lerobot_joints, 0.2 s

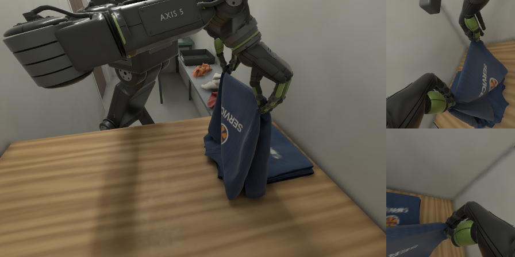R joints 95 55 -81 106 68 -73 46, 544 -231 328, 5 0 -100, 99 12 5, 0, tips 19 42 123, 23 57 127, 8 49 127, -12 47 121, -28 50 109. L joints 118 6 -98 116 75 -87 111, 391 -59 326, 6 0 -100, -100 -2 -6, 0, tips 14 -47 124, 16 -62 127, 4 -59 126, -12 -48 120, -28 -53 109. Torso joints 462. Base. Camera 562 -639 547, -34 70 -62, 89 45 2
{"right_j1.pos": 94.7, "right_j2.pos": 55.4, "right_j3.pos": -81.1, "right_j4.pos": 106.3, "right_j5.pos": 67.7, "right_j6.pos": -73.0, "right_j7.pos": 46.1, "right_grip.pos": 0, "right_thumb_x.pos": 19.4, "right_thumb_y.pos": 42.3, "right_thumb_z.pos": 123.3, "right_index_x.pos": 22.9, "right_index_y.pos": 56.5, "right_index_z.pos": 126.8, "right_middle_x.pos": 7.7, "right_middle_y.pos": 49.1, "right_middle_z.pos": 126.6, "right_ring_x.pos": -12.4, "right_ring_y.pos": 47.1, "right_ring_z.pos": 121.1, "right_little_x.pos": -28.0, "right_little_y.pos": 49.5, "right_little_z.pos": 109.3, "left_j1.pos": 118.3, "left_j2.pos": 6.4, "left_j3.pos": -98.5, "left_j4.pos": 115.7, "left_j5.pos": 75.0, "left_j6.pos": -87.4, "left_j7.pos": 111.5, "left_grip.pos": 0, "left_thumb_x.pos": 14.1, "left_thumb_y.pos": -46.9, "left_thumb_z.pos": 124.1, "left_index_x.pos": 15.9, "left_index_y.pos": -61.5, "left_index_z.pos": 126.7, "left_middle_x.pos": 3.8, "left_middle_y.pos": -58.8, "left_middle_z.pos": 126.1, "left_ring_x.pos": -12.3, "left_ring_y.pos": -47.8, "left_ring_z.pos": 119.6, "left_little_x.pos": -27.6, "left_little_y.pos": -52.7, "left_little_z.pos": 109.0, "t1.pos": 462.4, "forward.pos": 0.0, "left.pos": 0.0, "turn_left.pos": 0.0}

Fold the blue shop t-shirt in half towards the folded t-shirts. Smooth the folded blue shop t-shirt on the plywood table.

{"right_j1.pos": 95.6, "right_j2.pos": 56.4, "right_j3.pos": -80.3, "right_j4.pos": 105.8, "right_j5.pos": 69.3, "right_j6.pos": -73.8, "right_j7.pos": 44.3, "right_grip.pos": 0, "right_thumb_x.pos": 19.3, "right_thumb_y.pos": 72.6, "right_thumb_z.pos": 107.1, "right_index_x.pos": 19.2, "right_index_y.pos": 33.7, "right_index_z.pos": 116.6, "right_middle_x.pos": 5.0, "right_middle_y.pos": 37.1, "right_middle_z.pos": 120.3, "right_ring_x.pos": -12.4, "right_ring_y.pos": 47.8, "right_ring_z.pos": 121.1, "right_little_x.pos": -27.9, "right_little_y.pos": 49.5, "right_little_z.pos": 109.3, "left_j1.pos": 119.2, "left_j2.pos": 5.0, "left_j3.pos": -96.9, "left_j4.pos": 113.5, "left_j5.pos": 76.8, "left_j6.pos": -88.3, "left_j7.pos": 110.2, "left_grip.pos": 0, "left_thumb_x.pos": 19.5, "left_thumb_y.pos": -79.8, "left_thumb_z.pos": 105.8, "left_index_x.pos": 19.2, "left_index_y.pos": -36.9, "left_index_z.pos": 117.3, "left_middle_x.pos": 4.6, "left_middle_y.pos": -47.0, "left_middle_z.pos": 120.7, "left_ring_x.pos": -12.3, "left_ring_y.pos": -47.7, "left_ring_z.pos": 119.5, "left_little_x.pos": -27.6, "left_little_y.pos": -52.6, "left_little_z.pos": 109.0, "t1.pos": 462.4, "forward.pos": 0.2, "left.pos": 0.0, "turn_left.pos": 0.0}
